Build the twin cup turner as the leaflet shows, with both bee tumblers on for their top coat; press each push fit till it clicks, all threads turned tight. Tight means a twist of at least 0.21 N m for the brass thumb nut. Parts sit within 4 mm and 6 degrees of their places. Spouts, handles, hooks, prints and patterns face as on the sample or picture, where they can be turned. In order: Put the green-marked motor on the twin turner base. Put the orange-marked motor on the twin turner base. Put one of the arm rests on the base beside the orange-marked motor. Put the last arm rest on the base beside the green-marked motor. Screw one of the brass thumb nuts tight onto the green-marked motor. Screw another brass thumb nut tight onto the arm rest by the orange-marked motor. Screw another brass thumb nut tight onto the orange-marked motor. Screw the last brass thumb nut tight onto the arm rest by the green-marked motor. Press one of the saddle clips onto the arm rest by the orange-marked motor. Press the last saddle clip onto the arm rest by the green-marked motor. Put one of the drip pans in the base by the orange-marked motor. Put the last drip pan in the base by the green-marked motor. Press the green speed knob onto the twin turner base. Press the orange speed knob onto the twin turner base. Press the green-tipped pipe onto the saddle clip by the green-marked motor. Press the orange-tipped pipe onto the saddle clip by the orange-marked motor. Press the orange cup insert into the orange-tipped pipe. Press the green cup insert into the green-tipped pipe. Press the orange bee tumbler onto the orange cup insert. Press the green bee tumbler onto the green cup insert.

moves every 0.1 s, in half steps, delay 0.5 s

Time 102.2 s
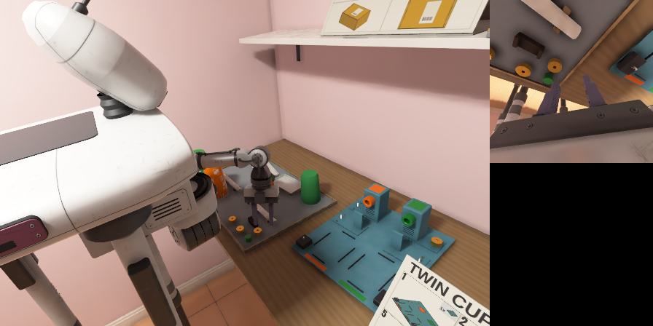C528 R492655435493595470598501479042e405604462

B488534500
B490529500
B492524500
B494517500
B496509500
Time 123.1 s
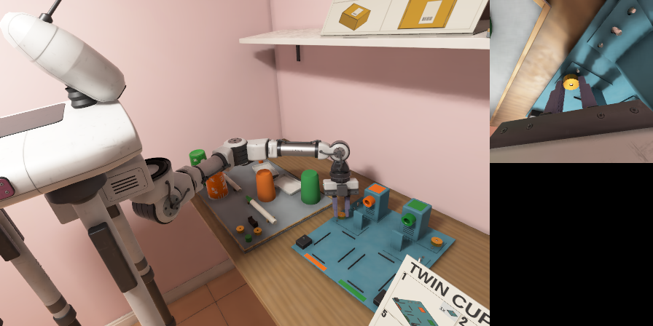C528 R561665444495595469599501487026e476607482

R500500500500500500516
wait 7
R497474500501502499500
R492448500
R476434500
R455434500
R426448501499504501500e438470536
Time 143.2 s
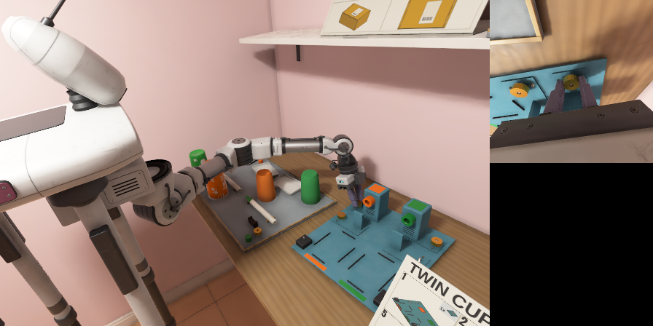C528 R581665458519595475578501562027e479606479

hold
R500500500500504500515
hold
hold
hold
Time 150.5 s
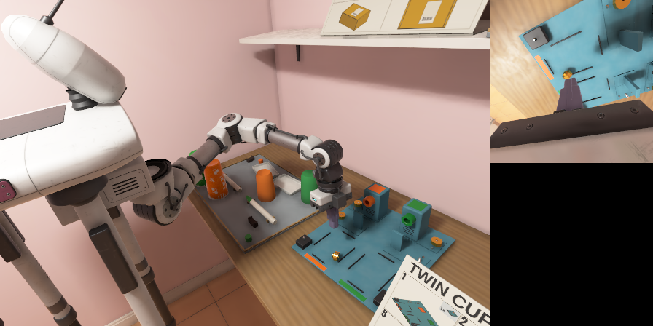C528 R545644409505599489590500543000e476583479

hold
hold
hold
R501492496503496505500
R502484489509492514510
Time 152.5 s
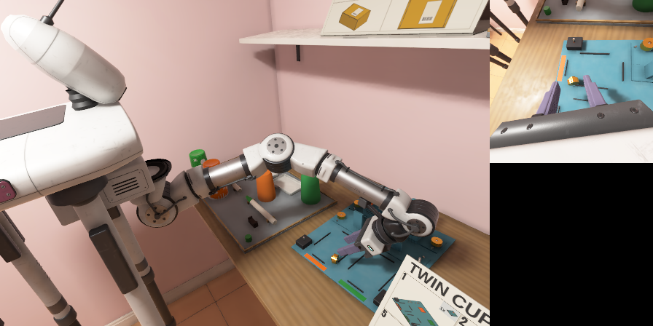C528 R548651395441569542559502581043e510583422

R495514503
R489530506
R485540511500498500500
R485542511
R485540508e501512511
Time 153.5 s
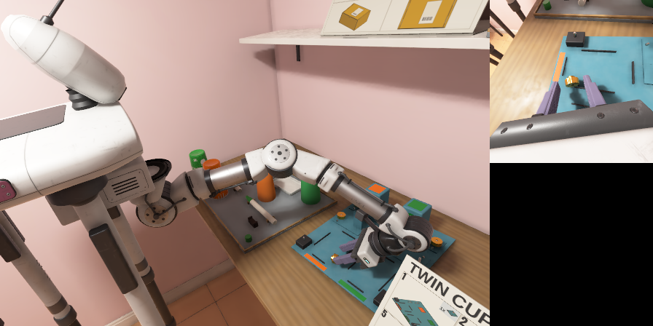C528 R544661397439567543557500582043e511586419

R500500500500500500460
R500500500500500500460
R500500500500500500460
hold
R500500500500500500461
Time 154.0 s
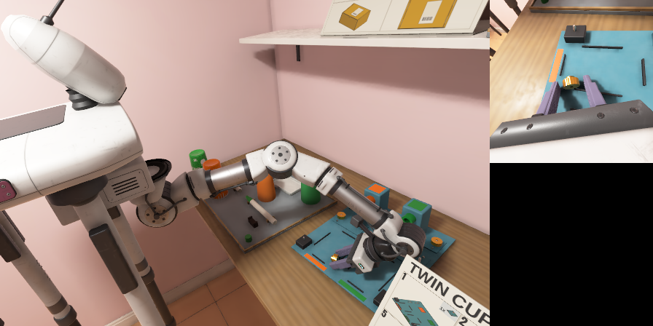C528 R543666398439567543557500582043e511588420

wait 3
R500476500
R501454499500498497500
R504444496503496484500
R507454493507492468500
R513476488509486454500e479448532
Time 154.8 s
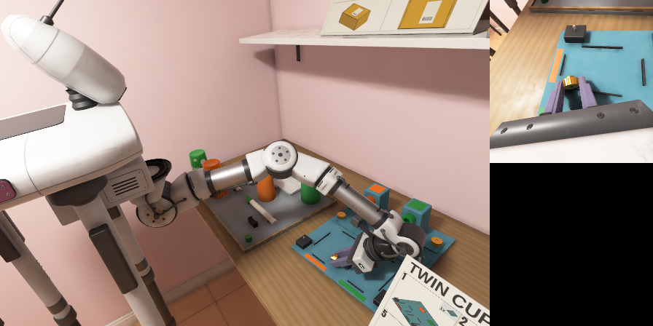C528 R543666398439567543557500582027e511588420

R516498485507482444500e481468545
R519510482505478440500e482480551
R520512480503476436500e483492552
R521510479501476436500e485506556
R520510480498474436500e486510552
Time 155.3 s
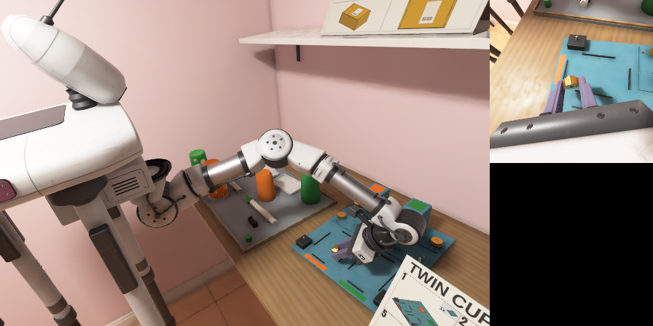C528 R543656397447573543554491584027e509578423

R520510480493474435500e487514547
R519510479491474435500e488510538
R517510481488474438500e491520535
R517510483485474439500e492520530
R517510483481474437500e494512519
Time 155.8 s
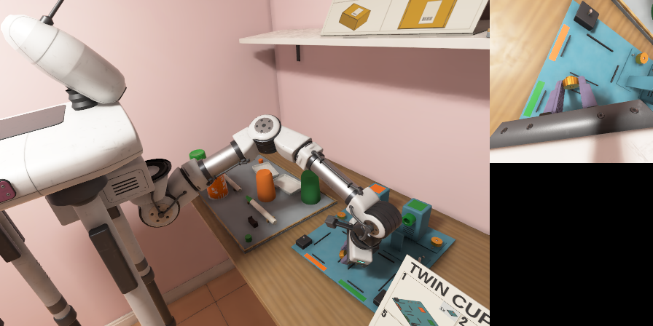C528 R548658393485591539523465591027e504574436

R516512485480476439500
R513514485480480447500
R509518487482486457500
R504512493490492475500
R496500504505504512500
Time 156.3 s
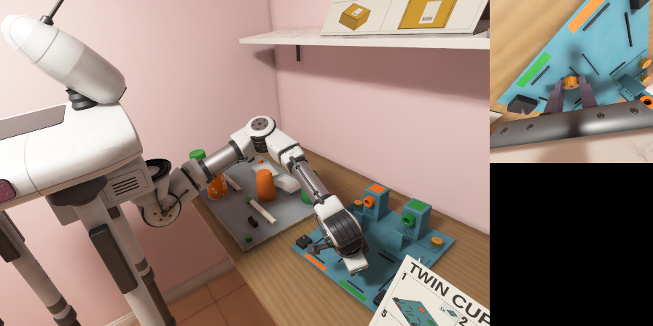C528 R554661388530589533480472594027e501578447

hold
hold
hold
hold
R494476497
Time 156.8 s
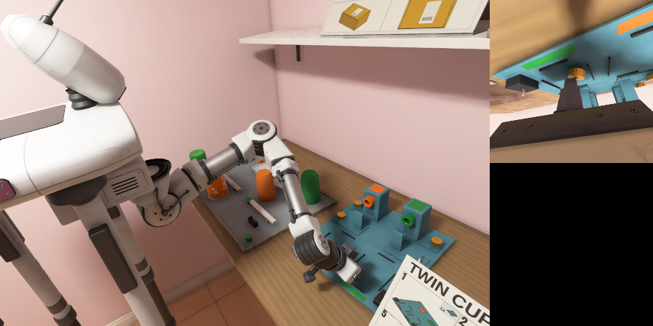C528 R556663384562574527459500591000e501582449

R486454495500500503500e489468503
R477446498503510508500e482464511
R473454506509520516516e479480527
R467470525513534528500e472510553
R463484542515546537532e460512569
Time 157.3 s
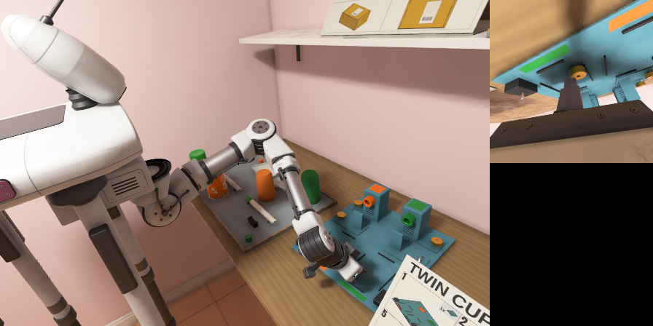C528 R556663385555578528462493592000e501581449

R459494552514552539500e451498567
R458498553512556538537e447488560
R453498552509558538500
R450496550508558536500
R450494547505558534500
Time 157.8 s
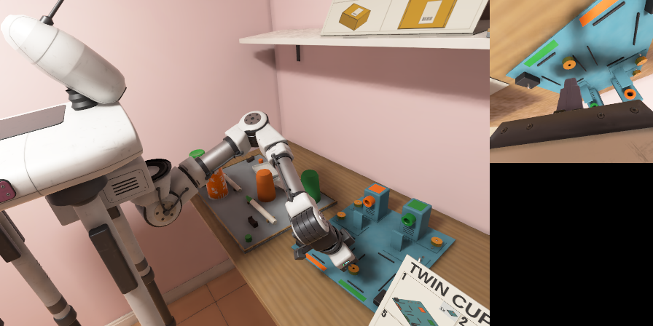C528 R550652386549583525477484596000e496576455

R451494542502554531500
R458496538501540523500
R466496532499526513500e462500528
R481498518
hold
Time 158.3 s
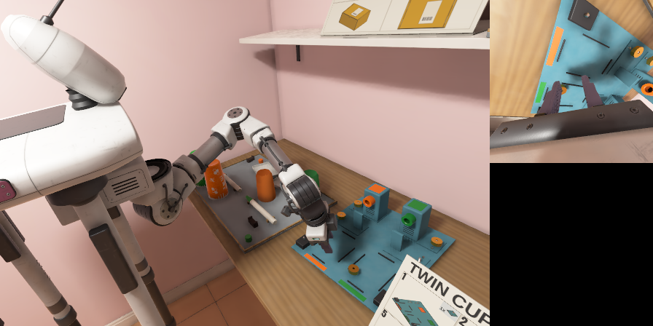C528 R538650400528595514534477591037e482575472

R500500500501500501500
hold
hold
hold
B501496500
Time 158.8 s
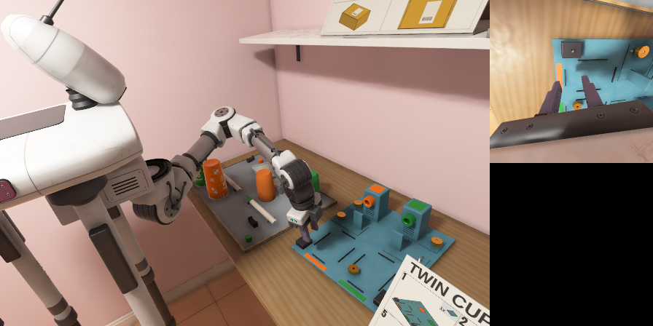C528 R528649409515599507564485575037e471577481

B504489500
B507482500
B509475500
B511469500
B513464500
B514462500
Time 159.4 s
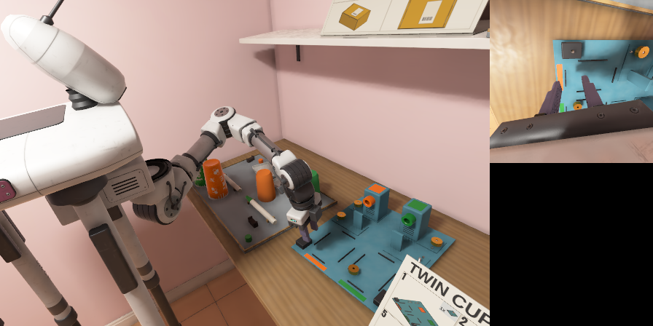C528 R528649409514599508565485575037e472576480

B514461500
B514461500
B513462500
B512466500
B511471500
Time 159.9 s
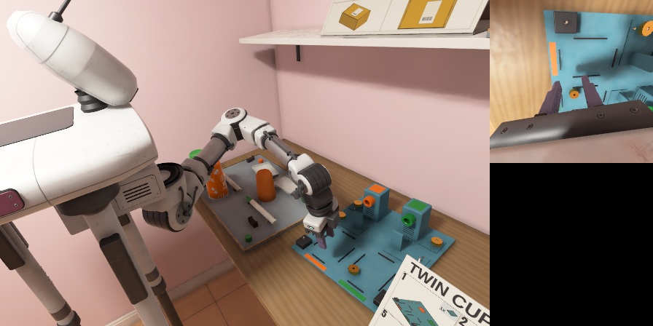C528 R540649399514599508564485575037e483576470

B509476500
B506483500
B503491500
hold
hold
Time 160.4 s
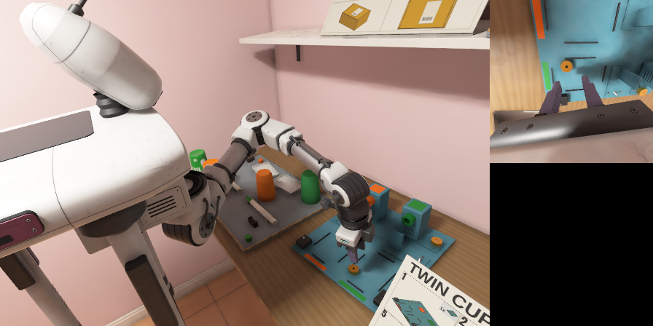C528 R556649385514599508565485575037e499576456

hold
hold
hold
R488508511499512504500
R473516521498526511500
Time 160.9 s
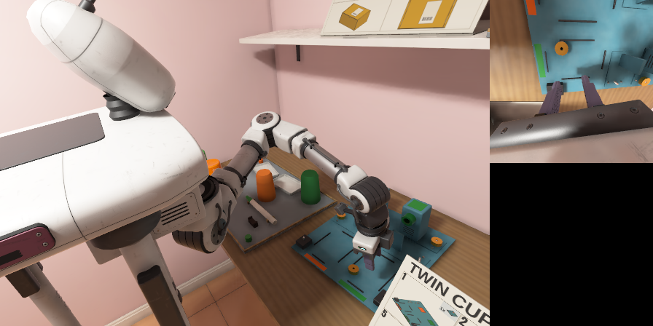C528 R562649380514599508565485575037e506576451

R465520528495536517500
R465522530494542519500
R470522527494536516500
R478522518495526512500
R489514509e492508506
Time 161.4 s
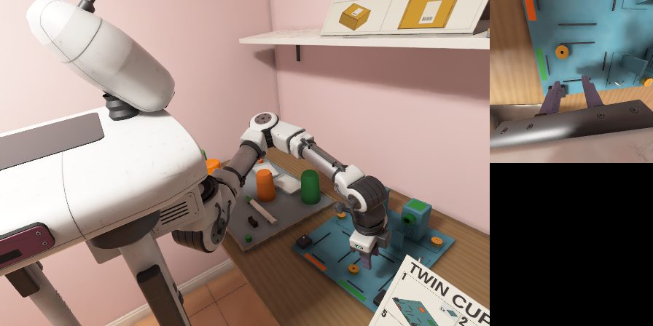C528 R560650381512599507569487571037e504577452

Re497496500
R500500500500500500500
hold
R500502500
R500518500
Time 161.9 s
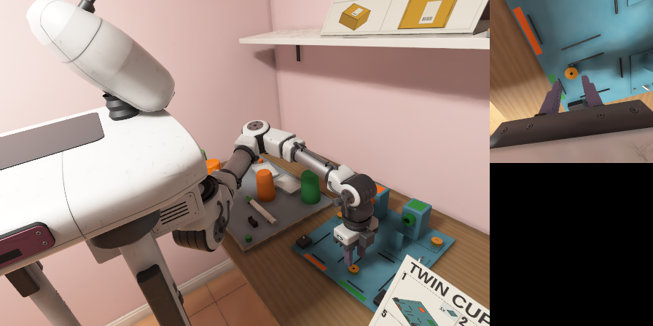C528 R553656387500600500588500547037e497585458

R501536501
R504544501
R503544500
R500534500
R500524500e504506498
R499514499
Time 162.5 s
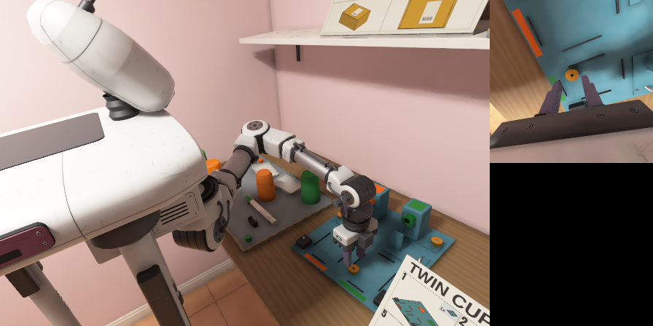C528 R553657388500600500588500547037e497585458

R500504500
hold
R500500500500502500495
R500500500
R500500500500500500500
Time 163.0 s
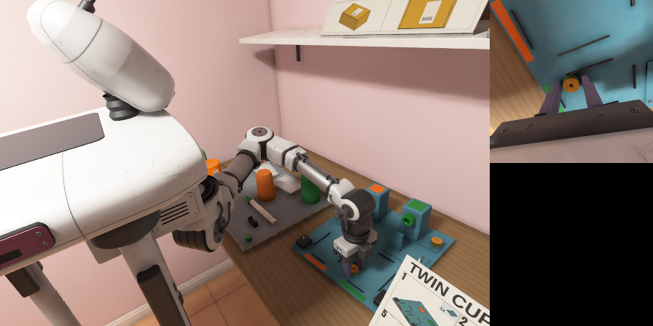C528 R553667388500600500588500547037e499590458

R500500500500500500495
hold
R500500500500500500495
hold
hold
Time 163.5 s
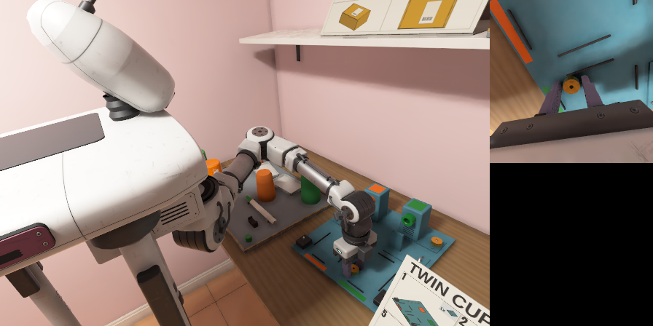C528 R553668388500600500589500546033e499590458

hold
R500500500500500500495
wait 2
R500478500
R503458500
R510456501
R526466504500498500500
R558472504500490500500e530488481
R591472506500482500500e548490470
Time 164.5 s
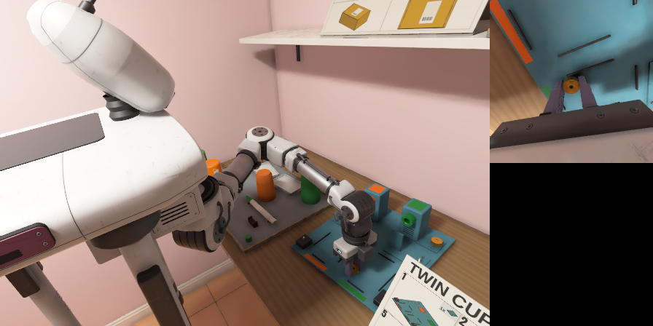C528 R553668388500600500589500546027e499590458

R605472508500474500500e555488463
R608476508501468499500
R609484506501466499500
R606496504501466499500
R594514500501474499500e554514454
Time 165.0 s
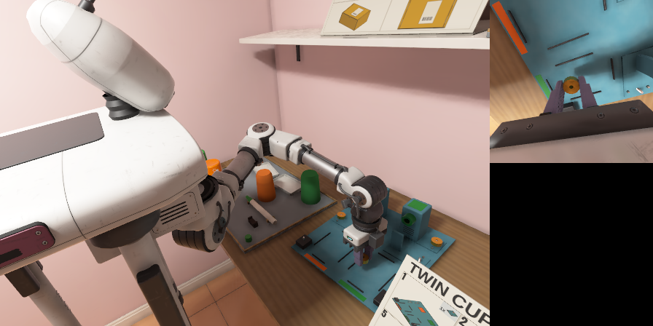C528 R562658388500600500586500551027e501587456

R575526500501482499500e543516461
R550532501e528520474
R527532500e513520488
R510522501e507512495
R503508500
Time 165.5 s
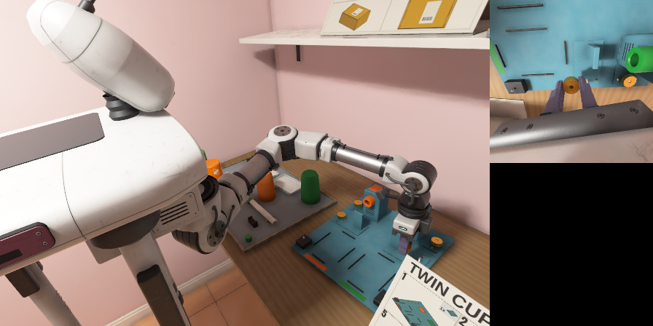C528 R591654390499600500568501573027e516587445

hold
R499500499500498500500
hold
hold
hold
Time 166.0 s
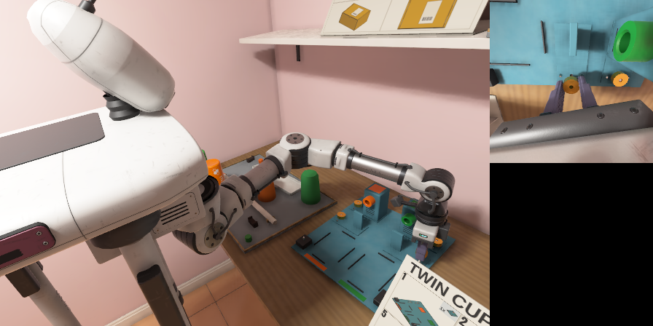C528 R600660390500600500564500577027e524591439

R500504503
R499508504499502499500
R499510504
R499508501
R500508500
R501506499
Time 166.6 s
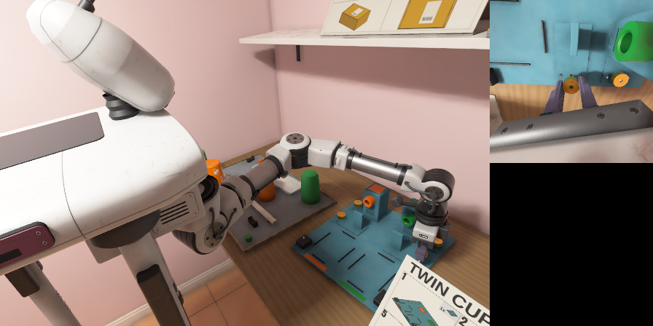C528 R600661390500600500564500577027e524591439

R501508499
R500510500
R500510500
R500510500
R500508500
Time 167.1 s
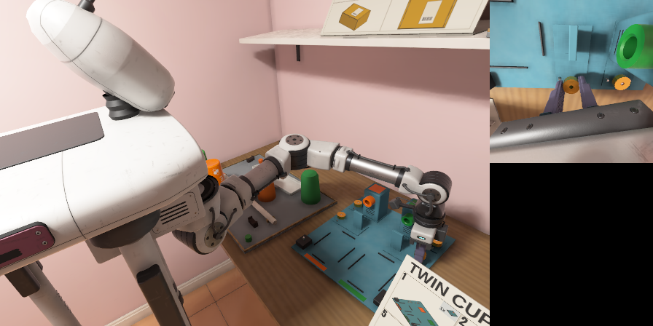C528 R600663390500600500564500577027e523593439

R500508500
hold
hold
hold
hold
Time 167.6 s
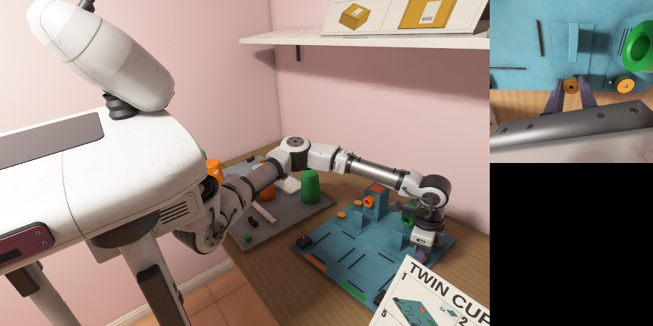C528 R600666390501600500564500577027e524594439

R499500501501500501510
R499500501501500501503
hold
R493498507500500500500
R486496509
R485496505
R490498496e493488505
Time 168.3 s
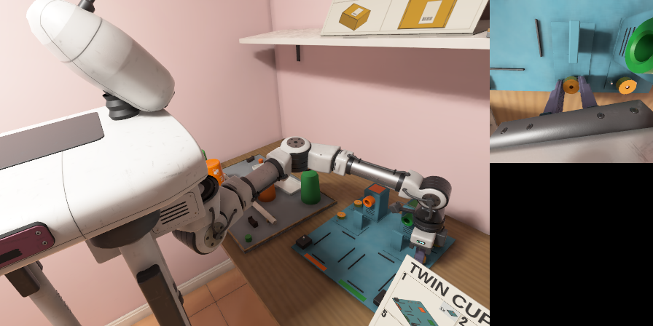C528 R600666390500600500564500577027e524595439

R508500483
R525500472
R529500480
R520500499
R495500520
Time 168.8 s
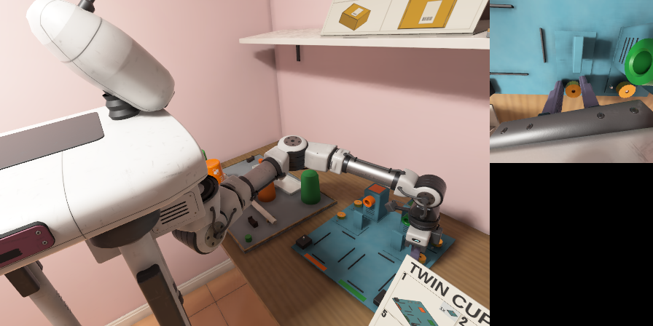C528 R597666392500600500564500577030e522594441

R475500528
R471500520
R482500500
R505500480e511496488
R527500470e527496470
